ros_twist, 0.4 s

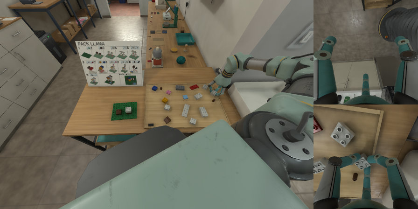R 340 -629 869, 0 0 -100, -76 -65 0, 23, tips 0 -23 146, 11 6 142, -18 15 146. L 291 448 1167, 0 0 -100, 0 -100 0, 142, tips 0 82 147, 71 -41 147, -71 -41 147. Base. Head -27 56. Camera 87 -33 1439, 50 -25 -83, -45 -89 0

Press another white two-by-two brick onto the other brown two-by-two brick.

right_twist: {linear: {x: 0.004, y: 0.019, z: 0.042}, angular: {x: 0.00, y: 0.00, z: 0.02}}
right_gripper: {position: 0.006}
right_thumb: {thumb_x: 0.000, thumb_y: -0.004, thumb_z: 0.004}
right_index: {index_x: 0.010, index_y: 0.008, index_z: 0.010}
right_middle: {middle_x: -0.012, middle_y: -0.004, middle_z: 0.006}
left_twist: {linear: {x: 0.000, y: 0.000, z: 0.000}, angular: {x: 0.00, y: 0.00, z: 0.00}}
left_gripper: {position: 0.142}
left_thumb: {thumb_x: 0.000, thumb_y: 0.000, thumb_z: 0.000}
left_index: {index_x: 0.000, index_y: 0.000, index_z: 0.000}
left_middle: {middle_x: 0.000, middle_y: 0.000, middle_z: 0.000}
cmd_vel: {linear: {x: 0.000, y: 0.000}, angular: {z: 0.000}}
head: {pan: 0.00, tilt: 0.00}
